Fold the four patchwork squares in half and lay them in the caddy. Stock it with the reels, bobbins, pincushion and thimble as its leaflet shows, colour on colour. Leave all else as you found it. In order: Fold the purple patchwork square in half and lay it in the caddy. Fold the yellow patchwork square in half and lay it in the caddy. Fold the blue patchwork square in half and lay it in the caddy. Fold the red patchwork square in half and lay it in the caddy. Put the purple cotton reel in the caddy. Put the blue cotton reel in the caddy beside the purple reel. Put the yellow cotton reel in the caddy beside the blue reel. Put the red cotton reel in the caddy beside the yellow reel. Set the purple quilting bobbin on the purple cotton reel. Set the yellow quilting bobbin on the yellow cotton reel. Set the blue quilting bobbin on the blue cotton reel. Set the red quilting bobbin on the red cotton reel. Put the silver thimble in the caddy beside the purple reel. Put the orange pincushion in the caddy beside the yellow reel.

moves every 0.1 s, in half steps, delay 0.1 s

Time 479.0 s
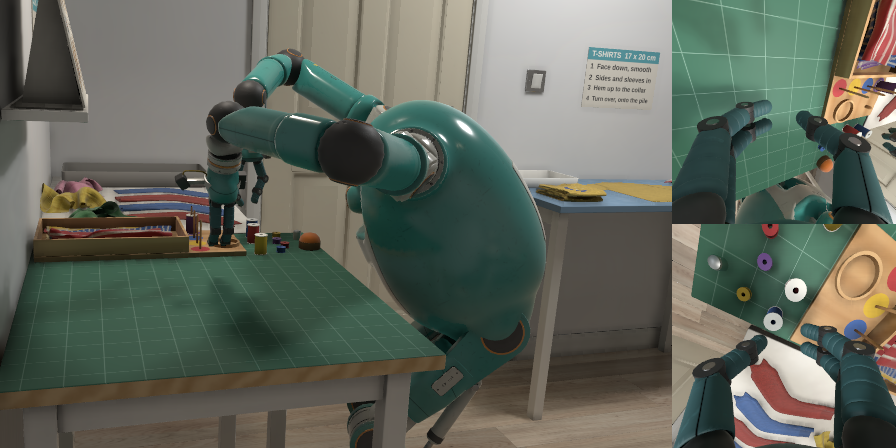C513 R458578660499600500435499424036t500473646i512526647m488526647e474502731 L453578577487592538470460587026t500522645i512479646m488479646e512527501

R516522504e501502503
R508520502e498502499
R502524501
R500524500
R500522500
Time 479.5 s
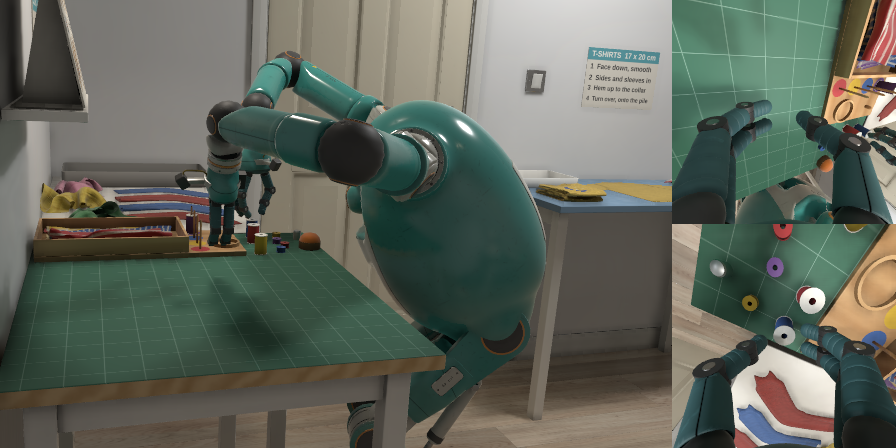C513 R461584661500600500435500424036t500473646i512526647m488526647e473503731 L453578577487592538470460587026t500522645i512479646m488479646e511527501

R500520500
R500516500
R500512500
R500510500
R500506500
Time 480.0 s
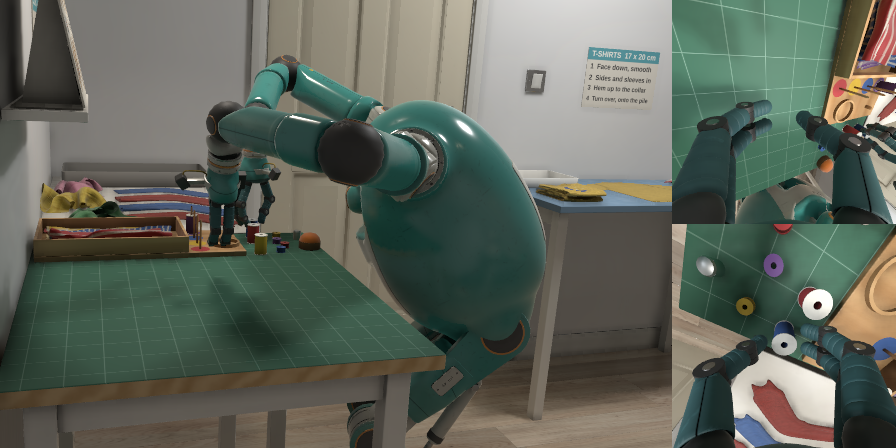C513 R461589660500600500435500424036t500473646i512526647m488526647e471505730 L453578577487592538470460587026t500522645i512479646m488479646e511527501

hold
hold
R499502502
hold
R499502502
hold
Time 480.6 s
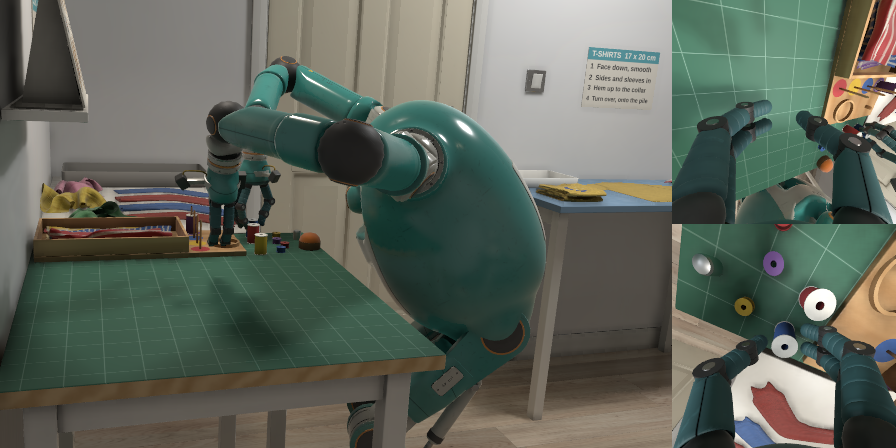C513 R461590661500600500435500424036t500473646i512526647m488526647e471506731 L453578577487592538470460587026t500522645i512479646m488479646e511527501

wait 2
Rt500506500i500494500m500494500
hold
Rt500506500i500494500m500494500
Rt500506500i500494500m500494500
Rt500506500i500494500m500494500
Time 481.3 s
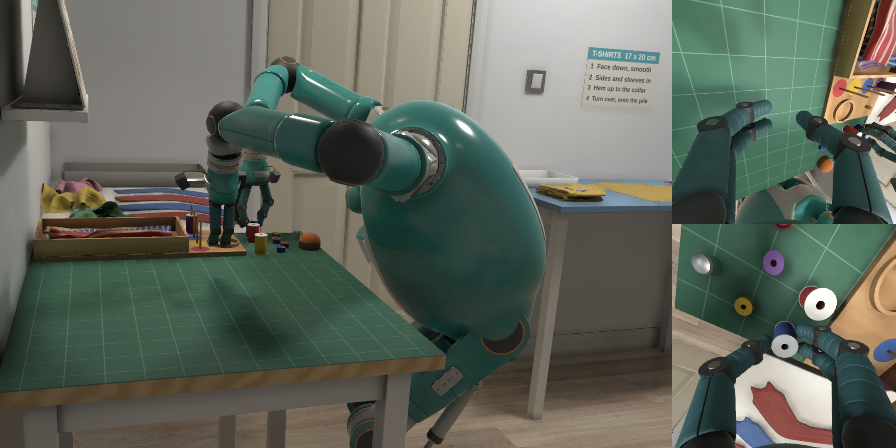C513 R461590661500600500435500424023t500479646i512519647m488520647e471506731 L453578577487592538470460587026t500522645i512479646m488479646e511527501

Rt500501500i500494500m500499500
Rt500503499i500498499m500497499
Rt500507497i500496498m500494498
Rt500510496i500495497m500493497
Rt500509497
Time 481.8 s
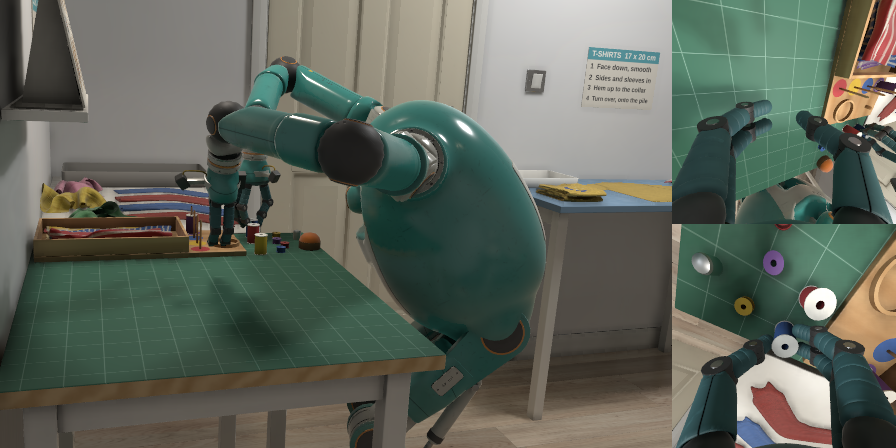C513 R460590661500600500435500424020t500481646i512517647m488519647e471506731 L453578577487592538470460587026t500522645i512479646m488479646e511527501

Ri500494498m500493498
hold
hold
R500492500
R500484500
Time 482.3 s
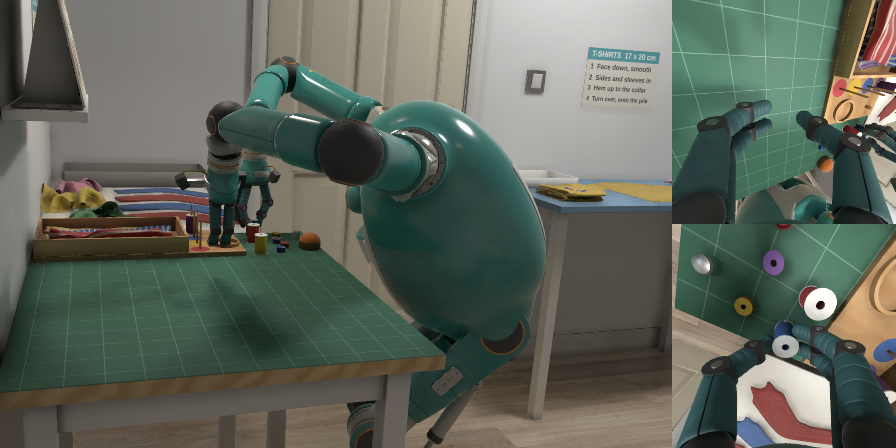C513 R461589661500600500435500424019t500481646i512517647m488519647e472506731 L453578577487592538470460587026t500522645i512479646m488479646e511527501

R500474500
R500468500
R500462500
R498458499
R494456495
